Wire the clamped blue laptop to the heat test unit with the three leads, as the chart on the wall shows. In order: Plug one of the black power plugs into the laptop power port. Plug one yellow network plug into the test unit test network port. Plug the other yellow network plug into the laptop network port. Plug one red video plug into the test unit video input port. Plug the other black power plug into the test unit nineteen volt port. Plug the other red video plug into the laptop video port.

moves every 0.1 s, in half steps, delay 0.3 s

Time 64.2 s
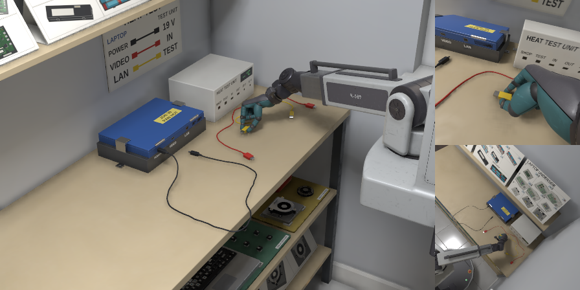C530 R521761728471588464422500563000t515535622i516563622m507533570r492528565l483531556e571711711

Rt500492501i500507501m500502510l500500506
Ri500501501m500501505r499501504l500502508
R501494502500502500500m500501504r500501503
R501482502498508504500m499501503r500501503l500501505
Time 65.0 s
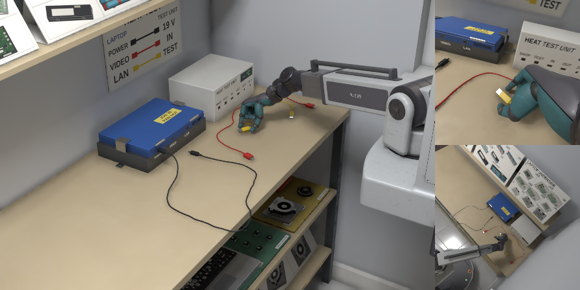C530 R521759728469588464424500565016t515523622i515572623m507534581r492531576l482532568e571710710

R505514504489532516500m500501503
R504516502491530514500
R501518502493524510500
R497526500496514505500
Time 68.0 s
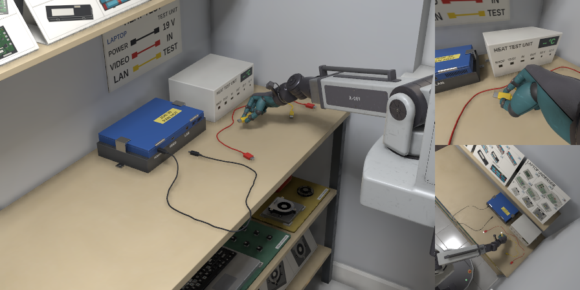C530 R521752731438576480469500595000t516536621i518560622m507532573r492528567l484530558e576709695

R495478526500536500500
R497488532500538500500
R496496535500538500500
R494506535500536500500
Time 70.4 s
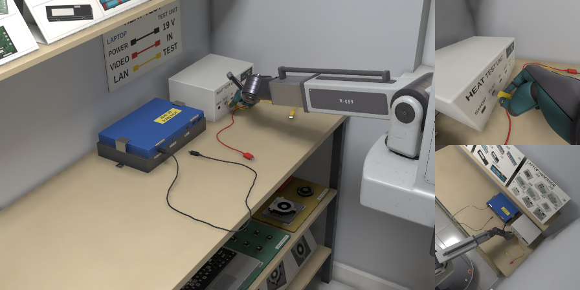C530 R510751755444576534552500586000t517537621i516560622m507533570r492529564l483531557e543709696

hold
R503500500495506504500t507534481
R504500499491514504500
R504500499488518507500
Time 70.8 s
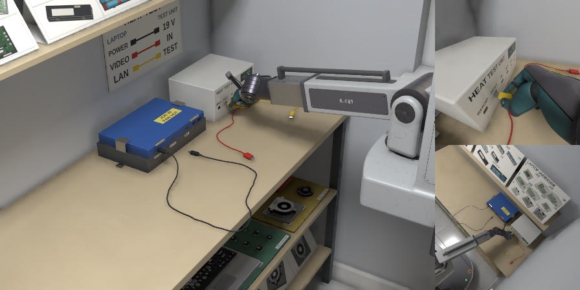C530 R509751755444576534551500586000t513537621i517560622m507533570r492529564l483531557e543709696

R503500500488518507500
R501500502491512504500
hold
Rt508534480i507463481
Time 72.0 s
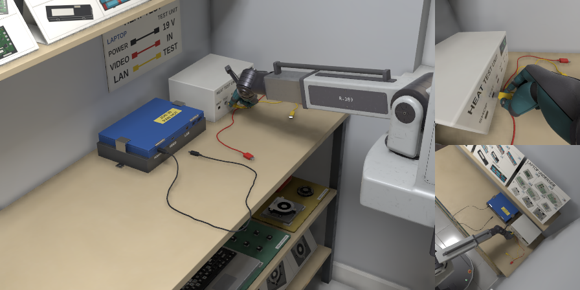C530 R510751756445576533564514575000t514537621i516560622m507533570r492529564l483531557e539706699

hold
R498500504
hold
hold
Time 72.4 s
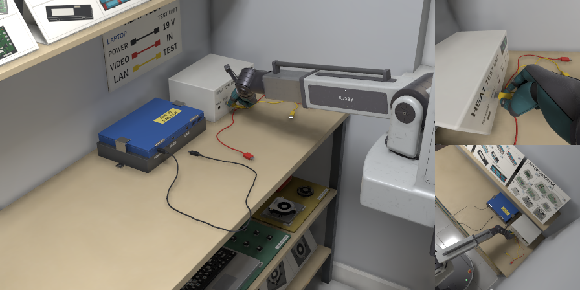C530 R509751756444576533565514575000t514537621i516560622m507533570r492529564l483531557e538706700

R495502504
R490502507
R488502507
R489502506
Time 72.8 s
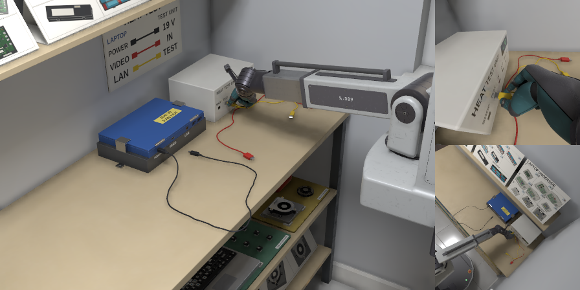C530 R509751756444576533564514575000t515536621i516560622m507533570r492529564l483531557e538706700

R490502507
R490502507
hold
R489502506
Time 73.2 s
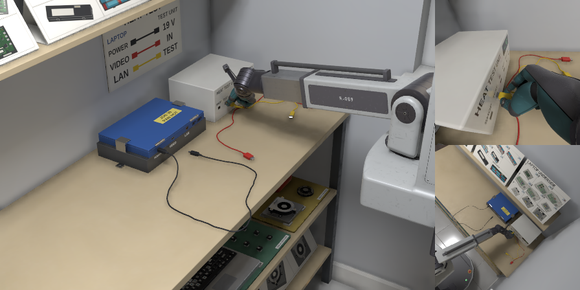C530 R508751757444576533565514575000t515537621i516560622m507533570r492529564l483531557e537706700

hold
R490502507t510534480i508464482
R490502507
hold
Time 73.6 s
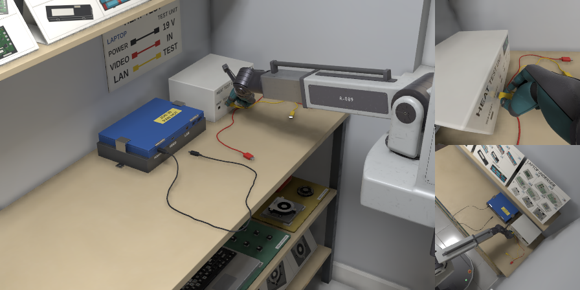C530 R508751757445576533565514575000t514537621i516560622m507533570r492529564l483531557e537706700

hold
R490504507505500506500
R492510506513500520500
R492512506515498524500
R491508504508498514500
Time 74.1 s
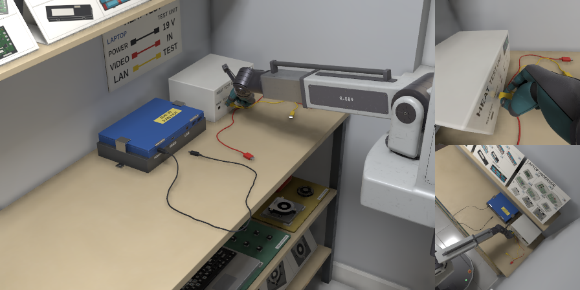C530 R508751757445576533565514575000t514537621i516560622m507533570r492529564l483531557e537706701

R488500507498500497500
R484496509488500481500
R484492509481500472500
R484492509479500468500t506534480i508462481
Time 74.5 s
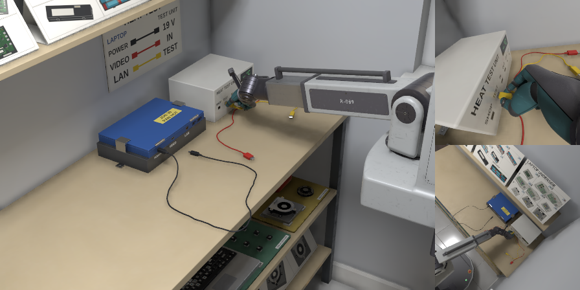C530 R508752757436566539563516576000t514537621i516561622m507533570r492529564l483531557e541710698

R487492510484498475500
R490496507493498488500
R494500505502500503500
R495506504513500520500
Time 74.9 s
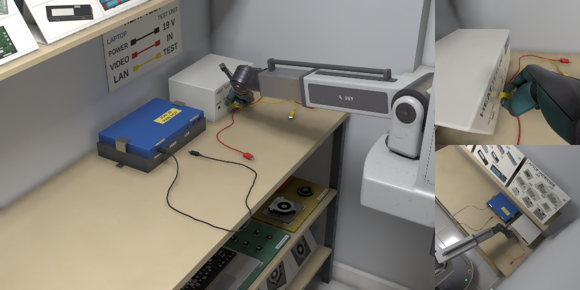C530 R507751757450581530566514574000t513538621i516561622m507533570r492529564l483531557e533704703

R495506504515498524500t510532481
R492504503
hold
hold
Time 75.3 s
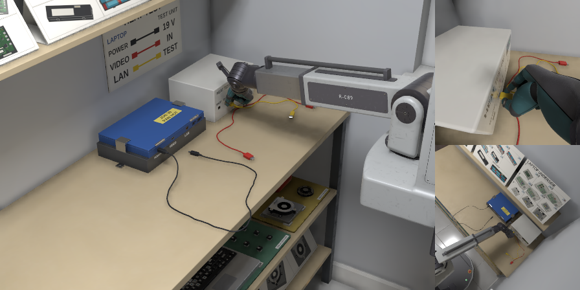C530 R507751758449580531566514574000t511538620i516561622m507533570r492529564l483531557e534704703

hold
R488504504
R486504505
R486502505
R485502504
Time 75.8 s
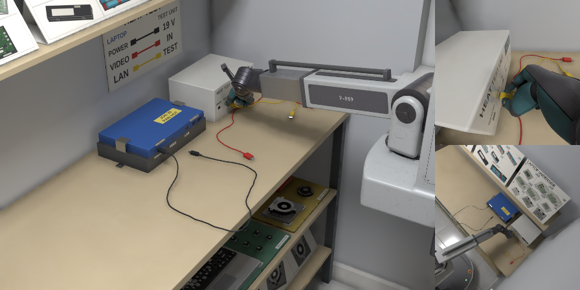C530 R507751758445577533565514575000t512539620i516561622m507533570r492529564l483531557e536706701

hold
hold
R486504505
hold
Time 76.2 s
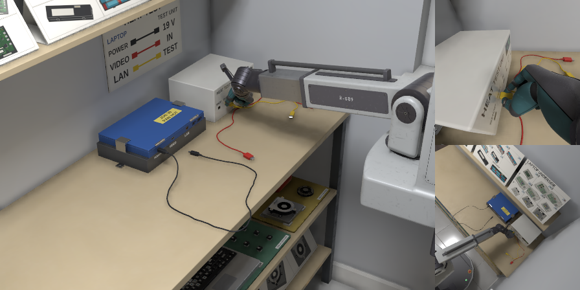C530 R506751758445577533565514575000t512539620i516562622m507533570r492529564l483531557e535706701

hold
R496502501t509524488i506470488
R494502499t503509497i502489498r500500499
R496502498t499500500i500501500r500500501l501500500
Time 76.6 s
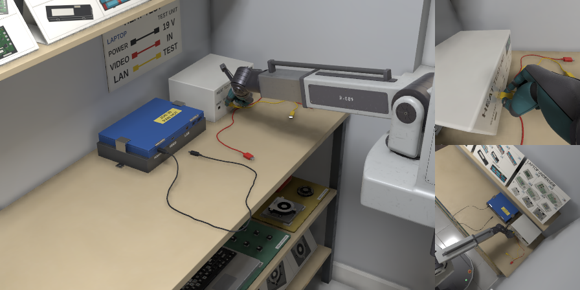C530 R506751758445577533565514575000t512539620i516562622m507533570r492529564l483531557e535706702

R500498497t499499500r499500500l499500500
R510486493r500500499l499500500
R520474487t500499500i500499500r500500499l500500501
R528468487500492500500t500497500i499501500l501500500
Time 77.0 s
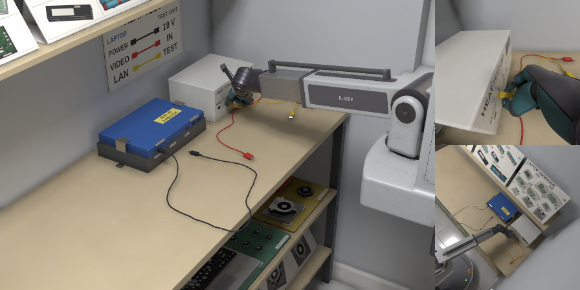C530 R506751757445576533565514575000t512538620i516564623m507533570r492528565l483531556e535706701

R530470490500482497500t501491500i499506500m500500504r500500503l501500504
R532472493500472497500t502488501i499509500m500501505l500500504
R535476496501464494500t503490501i500507500m500502511r499501508l500500509
R542478496501456492500t502494501i500503500m500502507l500500505
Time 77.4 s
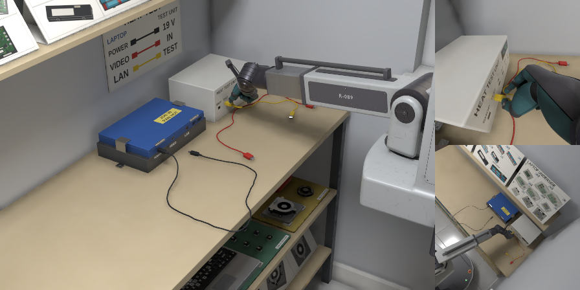C530 R511745755443577530561514578000t511536620i515565623m507533570r492528565l483531557e540702699

R549480498501450492500m500503505l500501508
R552482503503446490500m500501503r500501503
R553486507504446489500t501499500m500501503r500501503l500501505
R554490509506446488500r500501502
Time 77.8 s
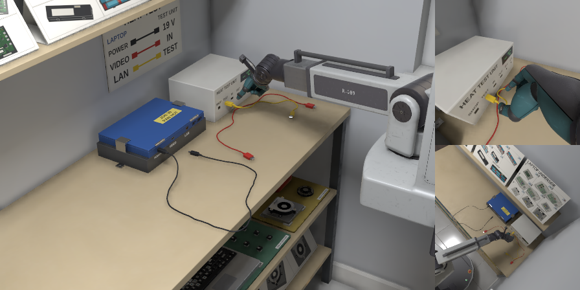C530 R519740753441579514537511592014t514524621i515572623m507535581r491529573l482531564e554696699

R553494510506444488500m500501502r500501502
R552496513506444488500m500500502l500501502
R552498516509446488500
R551500514510446487500m500500502
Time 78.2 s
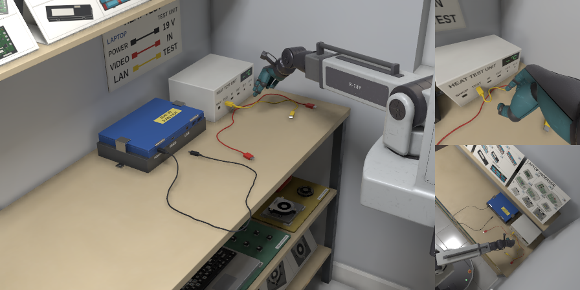C530 R532737753446584494498507600016t515523622i515572623m507536584r491531577l482532569e572693706

R551502514510444487500
R551506514510446487500
R550512513512446489500
R547518512512446489500
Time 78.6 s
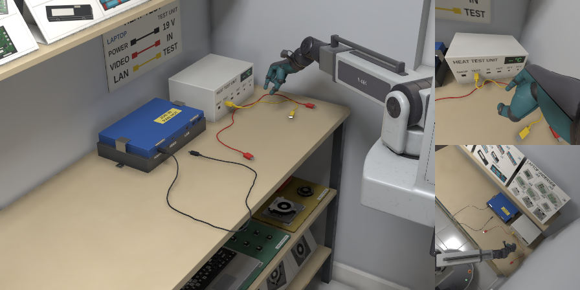C530 R544737756459589480459502591016t515523622i515572623m507536586r491531579l482532570e586691717

R544524512512448489500
R543528510513448490500
R538530507514450492500
R531530504512456493500
